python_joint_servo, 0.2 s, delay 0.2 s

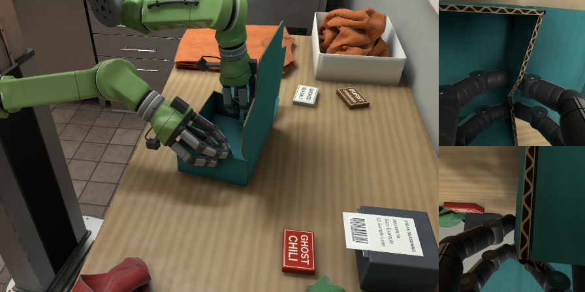R joints -26 -39 43 89 -27 -52 -35, 524 -110 71, 87 -9 -49, 4 99 -11, 4, tips 19 -2 143, 18 18 144, -18 3 148, -18 -6 149. L joints -16 -10 53 61 32 -122 -35, 519 114 42, 14 13 -98, 1 99 14, 0, tips 17 4 146, 18 -9 141, -18 -7 139, -18 7 141. Torso joints 824. Base. Camera 709 -727 613, -22 75 -63, 96 28 0
right.servo_j([-0.456, -0.673, 0.754, 1.546, -0.475, -0.911, -0.608])
right.gripper.move(0.004)
right.move_thumb(0.019, -0.002, 0.143)
right.move_index(0.018, 0.018, 0.144)
right.move_middle(-0.018, 0.003, 0.148)
right.move_ring(-0.018, -0.006, 0.149)
left.servo_j([-0.283, -0.168, 0.930, 1.062, 0.562, -2.130, -0.612])
left.gripper.move(0.000)
left.move_thumb(0.017, 0.004, 0.146)
left.move_index(0.018, -0.009, 0.141)
left.move_middle(-0.018, -0.007, 0.139)
left.move_ring(-0.018, 0.007, 0.141)
torso.move(0.824)
base.move(0.000, 0.000, 0.000)

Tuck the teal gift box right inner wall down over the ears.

right.servo_j([-0.479, -0.645, 0.735, 1.514, -0.522, -0.931, -0.584])
right.gripper.move(0.000)
right.move_thumb(0.018, 0.010, 0.136)
right.move_index(0.019, -0.002, 0.136)
right.move_middle(-0.018, -0.028, 0.127)
right.move_ring(-0.018, 0.029, 0.127)
left.servo_j([-0.283, -0.163, 0.925, 1.059, 0.560, -2.124, -0.614])
left.move_thumb(0.017, -0.011, 0.138)
left.move_index(0.018, 0.003, 0.136)
left.move_middle(-0.018, 0.004, 0.134)
left.move_ring(-0.018, -0.006, 0.134)
